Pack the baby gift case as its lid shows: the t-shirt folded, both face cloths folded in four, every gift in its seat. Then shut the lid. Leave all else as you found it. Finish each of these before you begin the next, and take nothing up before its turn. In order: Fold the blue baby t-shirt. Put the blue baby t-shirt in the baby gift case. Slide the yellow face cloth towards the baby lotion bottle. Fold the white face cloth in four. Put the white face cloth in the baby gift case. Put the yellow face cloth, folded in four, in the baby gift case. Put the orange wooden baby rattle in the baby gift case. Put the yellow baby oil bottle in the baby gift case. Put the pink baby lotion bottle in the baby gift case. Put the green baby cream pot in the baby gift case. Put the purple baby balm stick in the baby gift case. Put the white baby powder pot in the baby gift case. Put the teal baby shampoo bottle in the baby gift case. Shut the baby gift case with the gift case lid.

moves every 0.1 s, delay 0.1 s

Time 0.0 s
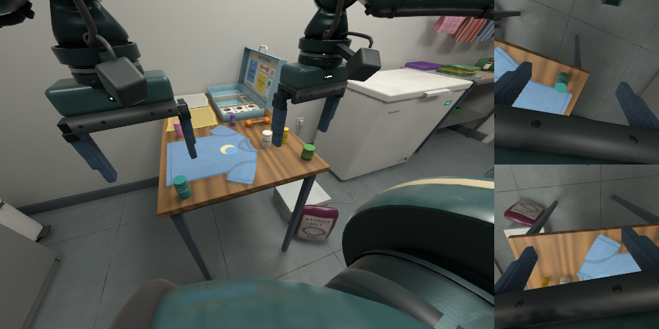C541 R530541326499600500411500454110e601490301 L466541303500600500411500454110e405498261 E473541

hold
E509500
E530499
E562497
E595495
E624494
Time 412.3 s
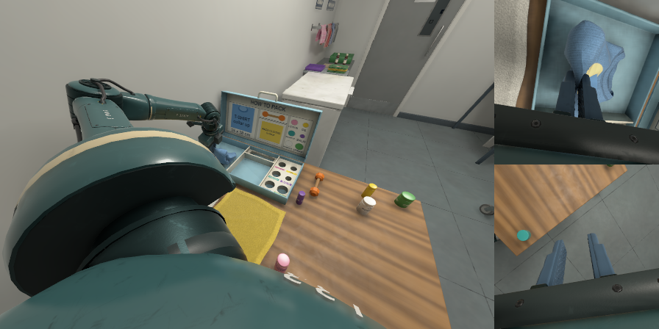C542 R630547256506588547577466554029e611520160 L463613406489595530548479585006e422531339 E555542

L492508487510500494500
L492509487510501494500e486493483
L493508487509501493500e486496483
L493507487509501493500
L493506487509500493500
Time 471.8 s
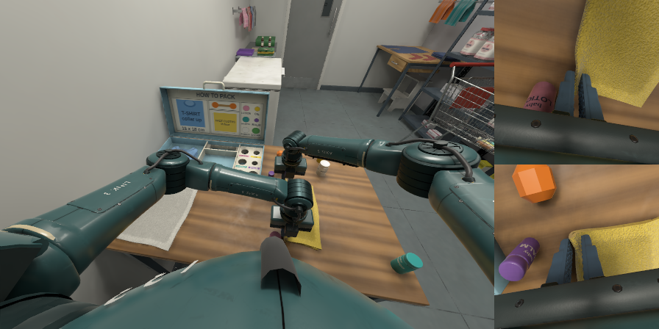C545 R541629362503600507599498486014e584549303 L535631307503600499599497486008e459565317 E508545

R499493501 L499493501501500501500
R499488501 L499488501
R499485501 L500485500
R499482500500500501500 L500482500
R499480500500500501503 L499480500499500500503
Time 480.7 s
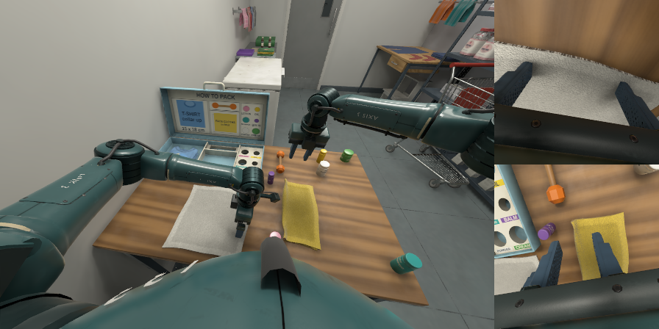C545 R547595363493599514599509486040e598532298 L500634321486599501486499401109e434560318 E508545

L523502496499501495500
L516502497499500496500
L511502498
L506502499
hold
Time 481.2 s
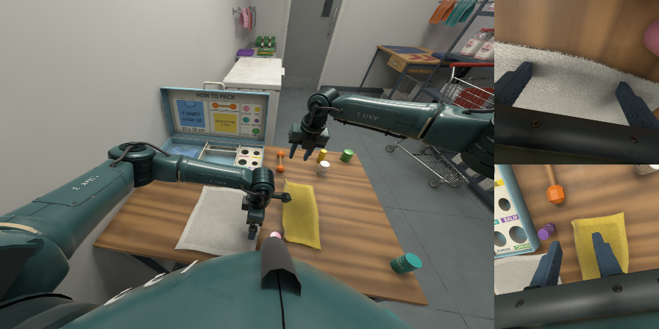C545 R547595363493599514599509486040e598532298 L509634320492600500486499401109e440562319 E508545

hold
hold
R499500500 L500499499
L499494499499499499497
R497500501 L498487499500499499500
R495499501 L498481499500499499500
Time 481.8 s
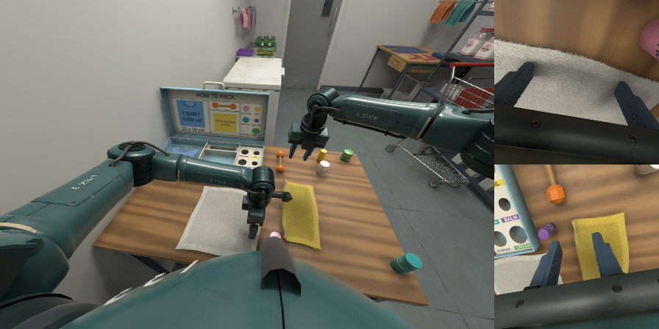C545 R547595363493599514599509486040e598532298 L509632320493600500486499401106e439561318 E508545

R494500501 L498477498500498499500
R494500501 L497475497500498499496
R492500500500499501500 L494476496501495499500
R488500499 L492478496501492498493
R484500499 L489481493500488498500
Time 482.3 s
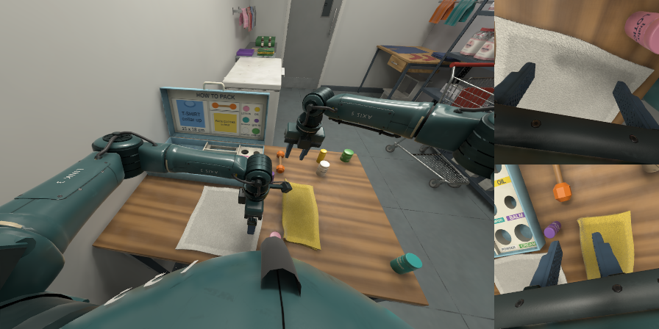C545 R543595363493599513599509486040e596532299 L507620318496600501492500400098e435556320 E508545

R481500499500500501500 L485484491500484498492
R479500498 L483486490500482498500
R479500497500500501500 L483487490501481498492
R478500497500500501500 L482487490501480498500
R478500497500500502500 L482487490500480498492
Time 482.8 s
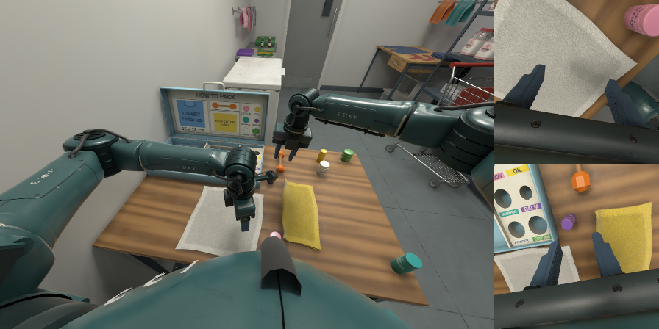C545 R532595362491599513599511486040e591533302 L499611313500600501523501403079e425554318 E508545

R477500497 L482487490500481498500e478492494
R478500497501500501500 L482487489500481498493e479493493
R478500497501500501500 L483487490500480498500
R477501496 L484489490500480498494
R476502496500500501500 L485491491500481498500
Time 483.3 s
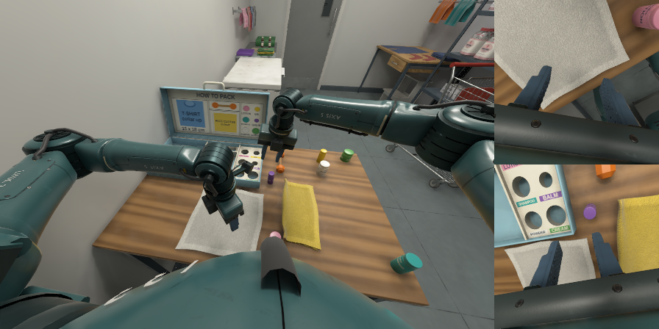C545 R520595360489598514598513486040e584533304 L489604308503600502557500418060e413551314 E508545

R475503495500500502500 L487493492500480498496
R475504494 L490496492499480498500
R474505492 L492499493499481498496
R474506492500499501500 L493500494499481499500
R473506492 L493500493499480499496
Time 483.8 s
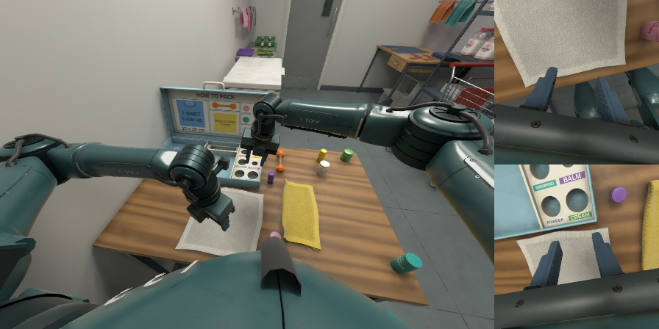C545 R507597357487598514598515487040e576534306 L483602304506600503583496444050e405551309 E508545

R473506492501500501500 L493500494499480499500
R473506491501500501500 L493500494499481498497
R475506492500500501500 L494500494498482498500
R479505493500500501500 L495500495498484499500
R485504495 L496501496499488500500
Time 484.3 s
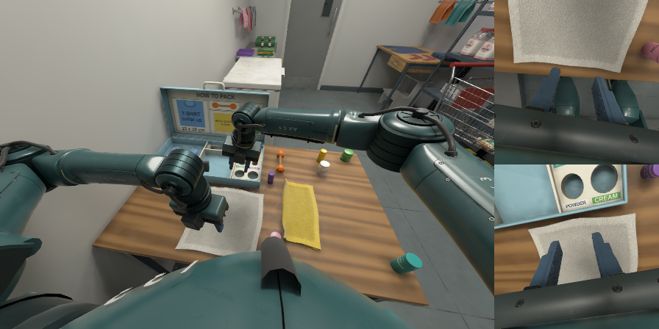C545 R493600352485598514598517487040e567536307 L480602300508600503597493476043e401552306 E508545

R490502497500500501500 L498501497500493500500
R495501499 L499500499500497500500
hold
hold
L500500500
L500501500
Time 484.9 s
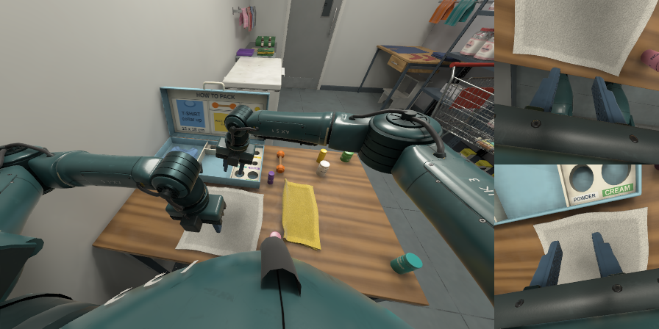C545 R489601351484598514598518487040e563537308 L479602300508600503599493486043e400553305 E508545

R500504500500500499500 L500505499
R499510500499500498500 L500510499
R498518499498500496500 L500518498499500502500e502504501
R498524500498500495500 L500525498499500503497e505509501
R497529500498500494500 L500530498499500503500e505514499
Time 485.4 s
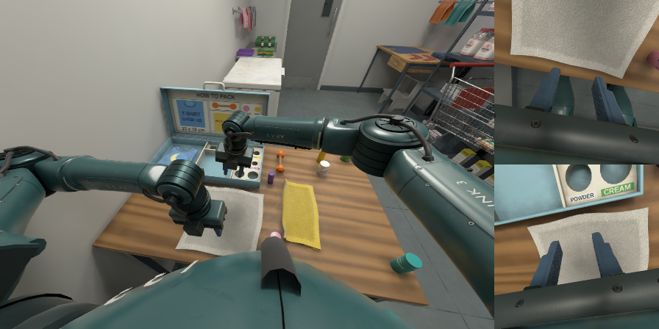C545 R488607351488599512598513487040e560539308 L479608299506600502599495485043e400554305 E508545

R497532500497501493500 L500533497499500503500e505517498
R496531499497501494500 L500533497499500503500e505516498
R497530499498500494500 L500531497499500502500e506513498
R498526500499500496500 L500527498e503511497
R498522500499500497500 L500523499500500501500
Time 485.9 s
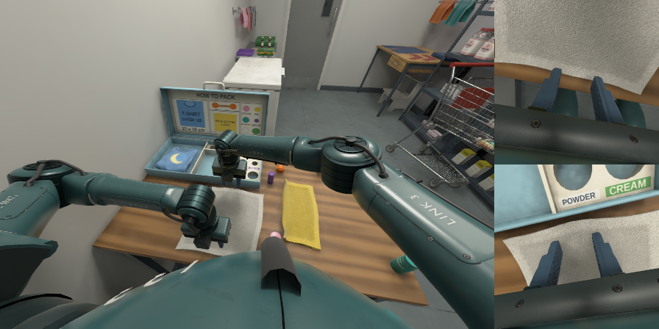C545 R487623351499600508599502486040e548548306 L479625298501600500599499486040e403562304 E508545

R499517500 L499518499
R500513499 L499513499
R500509499 L499510499
R499506500 L500506500
hold
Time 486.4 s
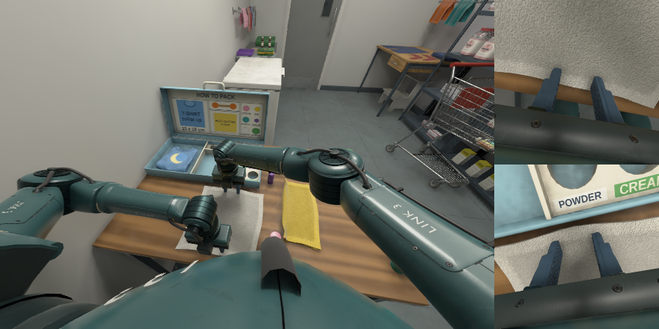C545 R486631351501600507599500485040e543553303 L478633297500600500599500486040e404566302 E508545

hold
R500500500 L500500500
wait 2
R500502500 L500502500
R500503500 L500503500
R500504500 L500504500
R500504500 L500504500
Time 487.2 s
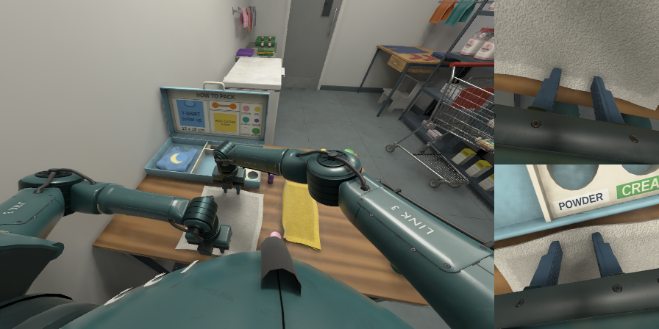C545 R486632351501600507599500485040e542554303 L479633297500600500599500486040e404567302 E508545

R500504500 L500504500
R500504500 L500504500
R500504500
R500504500500500500492 L500504500499500500492
hold
hold
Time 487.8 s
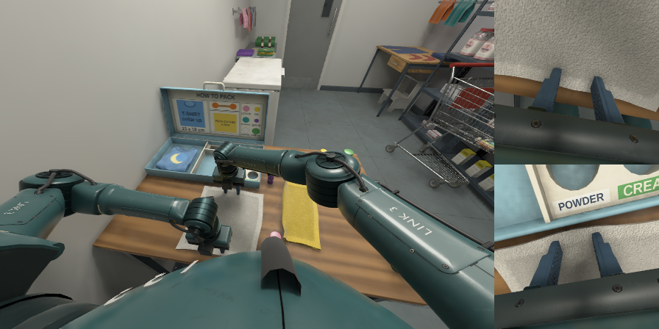C545 R486632352501600507599500485039e542555303 L479634297500600500599500486039e404567302 E508545

L499503500
R501504500499500499490 L499503500500500500491
hold
R501504500500500500500
L499504500
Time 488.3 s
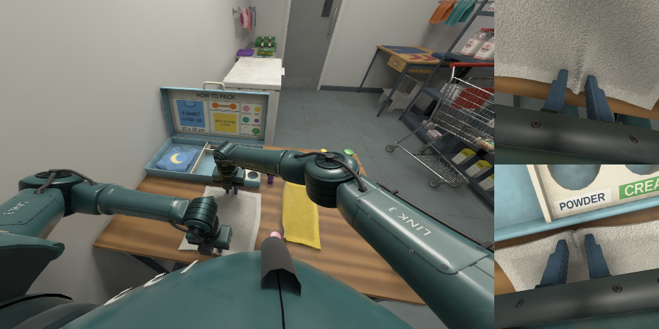C545 R486632352501600507599500486023e541555303 L479634297501600500599499486024e404567302 E508545

R501504500500500500493 L499504500500500501492
hold
hold
L499503500499500500500
R501504500500500499493 L499503500499500500493
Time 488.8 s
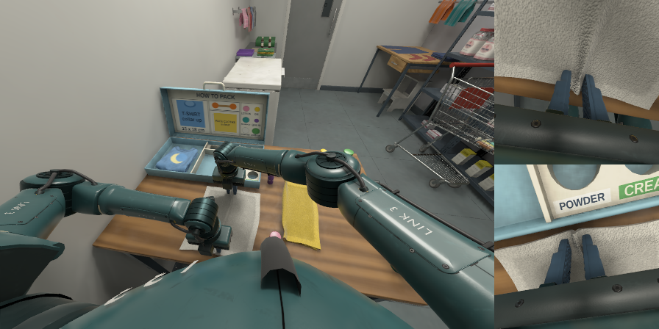C545 R486632352500600507599501486016e542555303 L479634298500600501599500485016e404567302 E508545

L499504500
R501504500500500500497
hold
L499504500500500501495
L499504500500500500495
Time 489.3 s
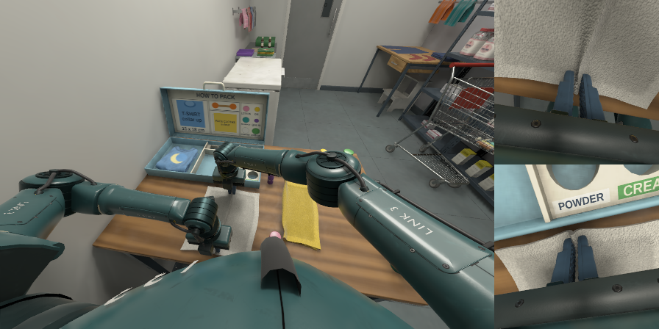C545 R486632351501600508599500486006e542555303 L479634298501600500599499485010e404567302 E508545

hold
R500504500499501500490
hold
R500504500500500499500 L498503500499500501490
L498504500
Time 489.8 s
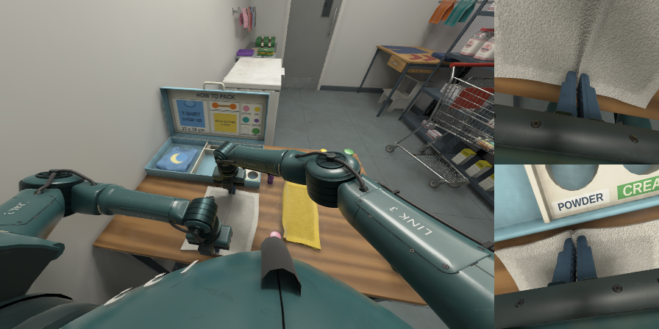C545 R486632352501600507599500485004e542555303 L479634297501600501599499485005e404567302 E508545

R500504500500500500500
hold
hold
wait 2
R500502500 L498502500
R500499500 L499499500
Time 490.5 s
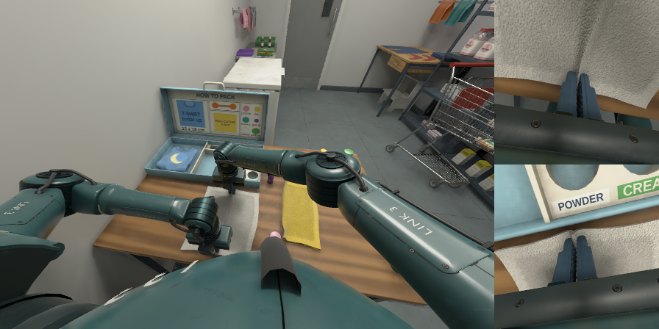C545 R486632351501600507599500485004e542555303 L479634297501600500599499485004e404567302 E508545

R500495500 L499495500
R500490500 L500490500
R500485501 L500485500500499500500
R501482501 L501482500
R501479501 L502479500
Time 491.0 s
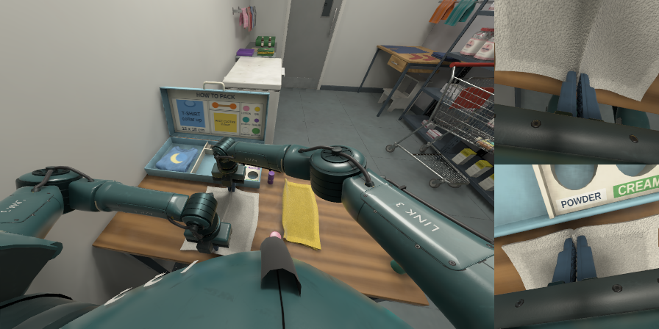C545 R486627351501600507599500486004e543552304 L479629297500600500599500486004e404566303 E508545

R502476500 L503477500
R503475500 L504476499499500501500
R504476500 L505475499
R505476500 L506475499
R507476499 L507476499
